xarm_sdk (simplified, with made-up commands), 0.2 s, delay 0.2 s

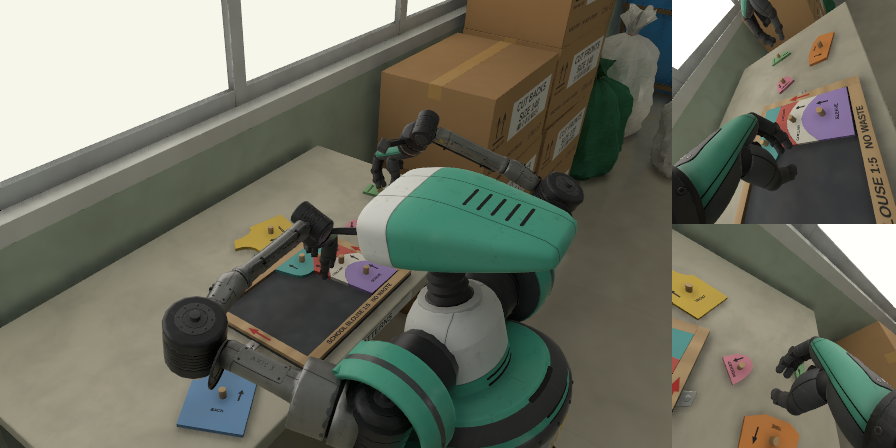R 482 -431 127, 0 0 -100, 94 -35 0, 23, tips 15 28 125, 23 65 125, 6 66 126, -10 40 66, -22 39 59. L 442 -131 73, 3 -2 -100, -48 88 -3, 22, tips 15 -28 125, 24 -65 126, 6 -65 125, -10 -40 65, -22 -40 58. Base. Camera -188 719 891, 48 -68 -55, -81 -59 1
right.set_servo_cartesian([481.8, -431.3, 126.7, -179.9, -0.2, 69.8])
right.set_gripper_position(200)
right.move_thumb(15.0, 27.8, 124.6)
right.move_index(23.4, 65.2, 125.4)
right.move_middle(6.3, 65.6, 125.6)
right.move_ring(-9.7, 40.4, 65.9)
right.move_little(-21.6, 38.6, 59.2)
left.set_servo_cartesian([442.4, -130.9, 72.6, -178.3, 1.1, -151.5])
left.set_gripper_position(198)
left.move_thumb(15.0, -28.1, 124.7)
left.move_index(23.6, -65.5, 125.6)
left.move_middle(6.3, -65.5, 125.2)
left.move_ring(-10.1, -39.8, 64.9)
left.move_little(-21.8, -39.8, 58.0)
base.move(0.0, 0.0, 0.0)

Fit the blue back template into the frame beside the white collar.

right.set_servo_cartesian([481.7, -431.3, 126.8, -179.9, -0.2, 69.8])
right.set_gripper_position(202)
right.move_thumb(14.9, 27.9, 124.6)
right.move_index(23.3, 65.2, 125.4)
right.move_middle(6.3, 65.8, 125.6)
right.move_ring(-9.8, 40.7, 65.2)
right.move_little(-21.1, 39.3, 59.0)
left.set_servo_cartesian([463.8, -31.2, 73.8, -178.9, 0.9, -159.4])
left.move_thumb(15.1, -27.8, 124.8)
left.move_index(23.5, -65.4, 125.8)
left.move_middle(6.3, -66.0, 125.1)
left.move_ring(-10.1, -39.9, 65.4)
left.move_little(-21.0, -39.0, 59.6)
base.move(0.0, -0.2, 0.0)
